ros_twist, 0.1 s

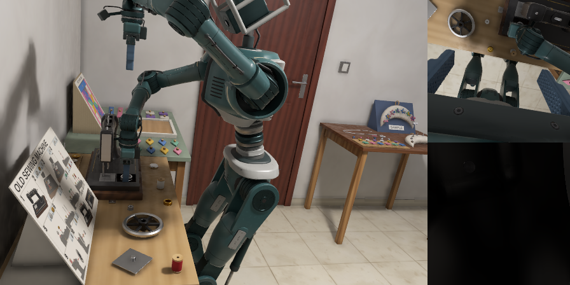R 405 -52 57, 1 0 -100, 0 -100 0, 42. L 414 44 486, 0 0 -100, 0 -100 0, 110. Base. Camera 425 1201 641, -25 -92 -32, -97 22 13

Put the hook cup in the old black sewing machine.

right_twist: {linear: {x: -0.002, y: -0.004, z: -0.020}, angular: {x: 0.00, y: 0.00, z: 0.00}}
right_gripper: {position: 0.030}
left_twist: {linear: {x: 0.000, y: 0.000, z: 0.000}, angular: {x: 0.00, y: 0.00, z: 0.00}}
left_gripper: {position: 0.110}
cmd_vel: {linear: {x: 0.000, y: 0.000}, angular: {z: 0.00}}
